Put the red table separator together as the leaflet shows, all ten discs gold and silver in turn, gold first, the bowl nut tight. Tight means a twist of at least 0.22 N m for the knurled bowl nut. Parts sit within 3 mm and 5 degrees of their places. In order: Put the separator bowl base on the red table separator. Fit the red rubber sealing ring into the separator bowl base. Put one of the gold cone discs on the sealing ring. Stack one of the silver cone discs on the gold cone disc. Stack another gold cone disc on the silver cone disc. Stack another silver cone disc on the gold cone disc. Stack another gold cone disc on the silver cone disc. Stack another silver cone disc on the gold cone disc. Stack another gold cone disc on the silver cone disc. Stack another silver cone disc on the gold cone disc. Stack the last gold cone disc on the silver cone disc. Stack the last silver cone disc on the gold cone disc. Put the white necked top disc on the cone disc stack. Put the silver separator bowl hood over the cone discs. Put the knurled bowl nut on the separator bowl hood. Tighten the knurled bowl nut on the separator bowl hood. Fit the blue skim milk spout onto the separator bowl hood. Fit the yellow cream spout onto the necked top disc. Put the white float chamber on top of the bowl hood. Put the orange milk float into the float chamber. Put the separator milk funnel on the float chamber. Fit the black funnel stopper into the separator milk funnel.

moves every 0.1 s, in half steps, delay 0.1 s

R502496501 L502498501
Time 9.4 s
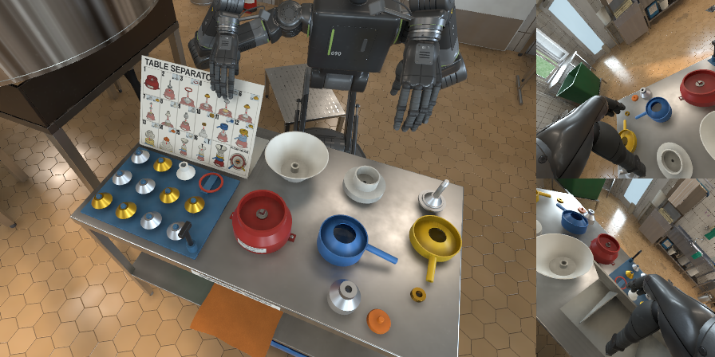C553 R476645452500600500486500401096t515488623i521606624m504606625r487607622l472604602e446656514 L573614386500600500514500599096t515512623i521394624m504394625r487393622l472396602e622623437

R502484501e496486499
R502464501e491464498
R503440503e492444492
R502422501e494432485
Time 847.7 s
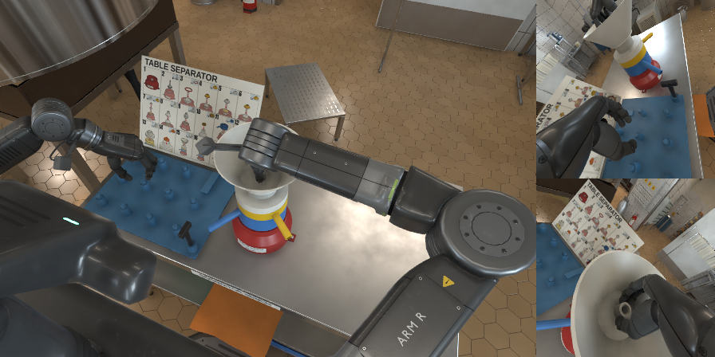C553 R497639361500600501505499600024t515527624i524565625m506567625r490542556l478542551e562583290 L421657371500600501402500480030t515475624i523431625m506430625r490460566l478461559e335630327

R503426497t500495500i500505500m500504500r500500503l500498503e492464486 L560514442500536500500t500496500i500503500m500502500r500500499l500500499
R508414492r500499504e493458479 L558514443500538500500i500502500r500500497l500500498
R527420478500502500500i500503500r500497505l501498506 L558516443500538500500t500502500i500499500m500500501r500500501l500500501
R551434461r500499505l501500504 L560516442500536500500r500500502
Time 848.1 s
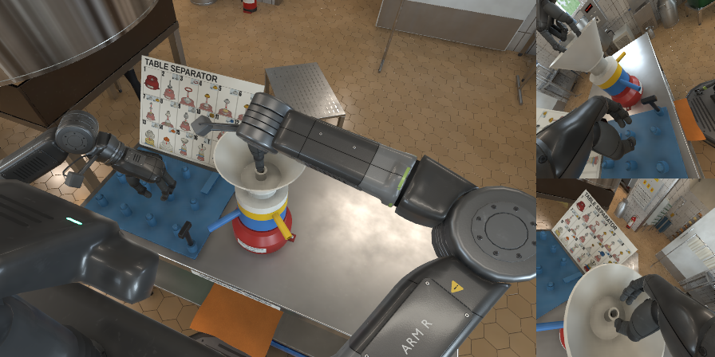C553 R498627361500600501505499600032t515523624i524570625m507571625r490542558l478541552e561577287 L432660360500600501400500503024t515471624i523433625m506432625r490460565l479461558e344640334

R574462445500504500500r500500504l501500502 L559514445500534500500
R588484436r500501503l500500502 L556512448500532500500
R593498432499504498500r500500502e558520410 L542510460500526500500
R591502433r500500502l500500502 L525506472500516500500
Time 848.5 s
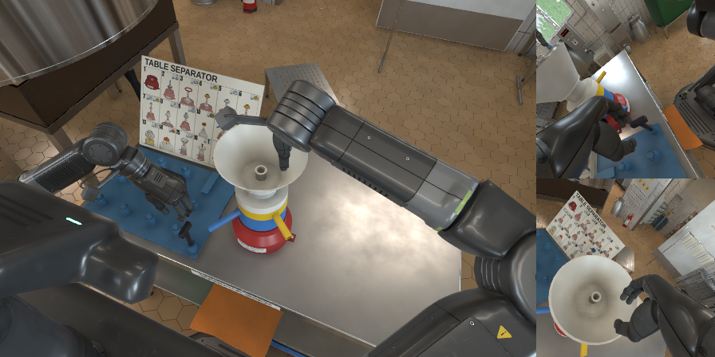C553 R509616352500600501507499600035t515522624i524572625m507572625r490540564l479540557e570577273 L444664349500600501404500529027t515474624i523432625m506432626r490460566l479461559e357649341

R582520437498504501500 L512500486500506500500
R577546441498504501500
R575562446l501499501
R573566447499502498500
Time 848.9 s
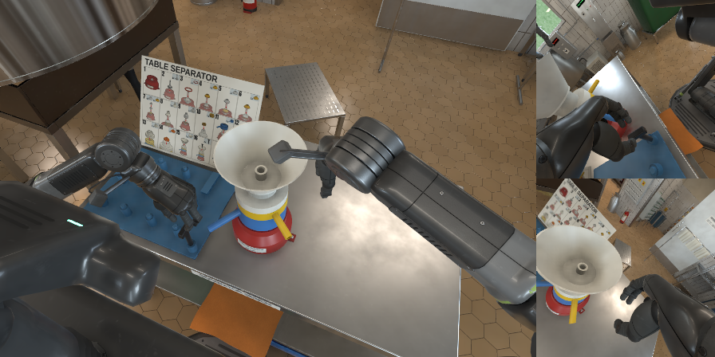C553 R528619339499600501510499600035t515522624i524572625m507572625r490540566l478540559e581585254 L449665344500600501408500539027t515474624i523432625m506432626r490460566l479461559e361651342

R571566448
R571568448500504500500e511552408
R569568449
R569566447499504498500
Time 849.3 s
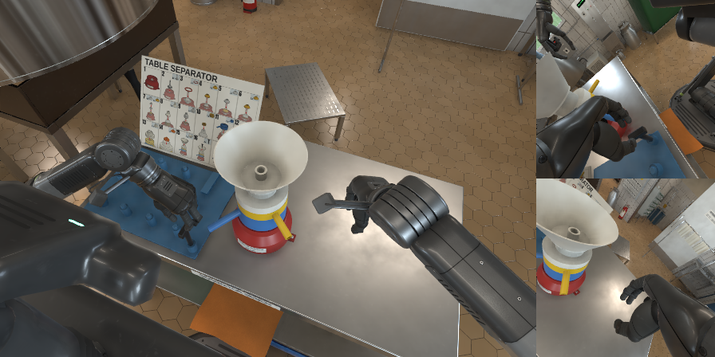C553 R546636326500600501512499599035t515522624i524572625m507572625r490540566l479539560e585598235 L450665344500600501408500539027t515474624i523432625m506432626r490460566l479461559e361651342

R568564450
R565564453498502501500
R552550463500502500500
R535532474
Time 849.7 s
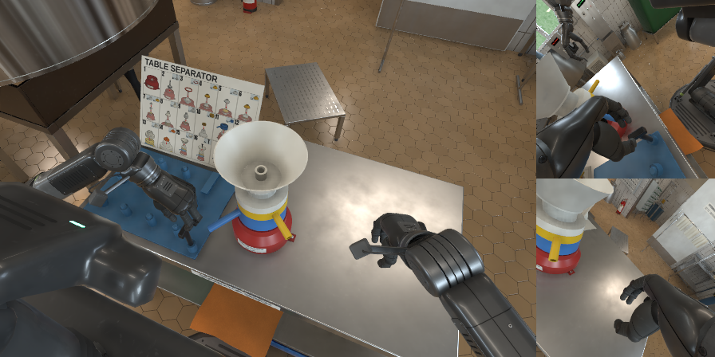C553 R560650315500600500514500599035t515522624i524572625m507572625r490540566l479539560e583609217 L449665344500600501408500539027t515474624i523432625m506432626r490460566l479461559e361651343

R517514488 L498500501
hold
hold
R498498501
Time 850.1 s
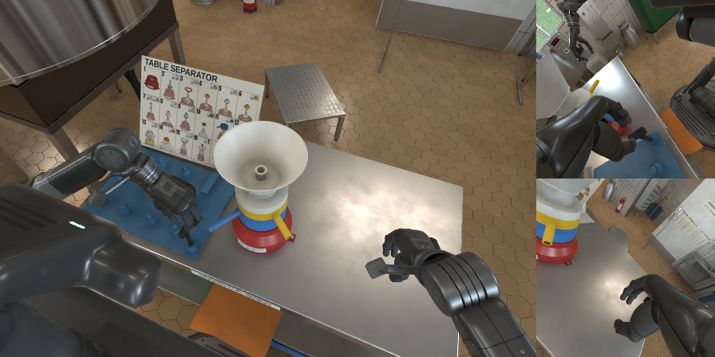C553 R565654312500600501514499599035t515522624i524572625m507572625r490540566l479539560e582611212 L449665344500600501408500539027t515474624i523432625m506432626r490460566l479461559e361651342

hold
hold
R498500501
R497500503
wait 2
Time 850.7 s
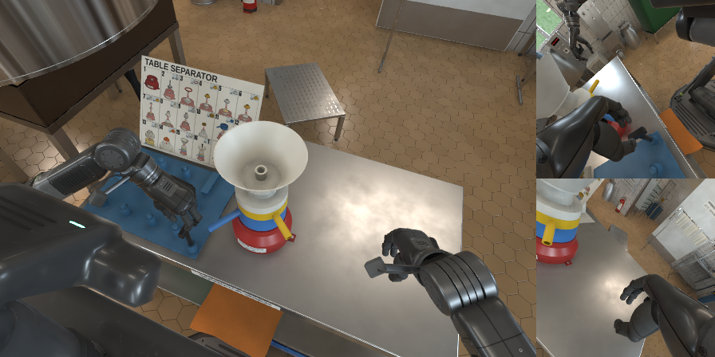C553 R565655312500600500514499599035t515522624i524572625m507572625r490540566l479539560e582611212 L449665344500600501408500539027t515474624i523432625m506432626r490460566l479461559e361651342

hold
L502518499498500501500
L504536498
L504542498
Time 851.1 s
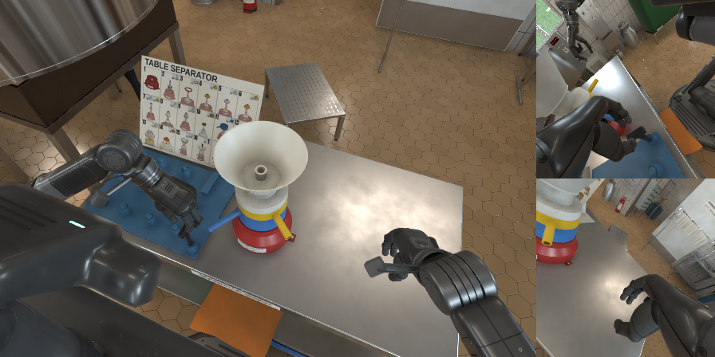C553 R565655312500600500514499599035t515522624i524572625m507572625r490540566l479539560e582611212 L450668343499600500408499539027t515474624i523432625m506432626r490460566l479461559e361651342

L500534500
L498522501
hold
hold
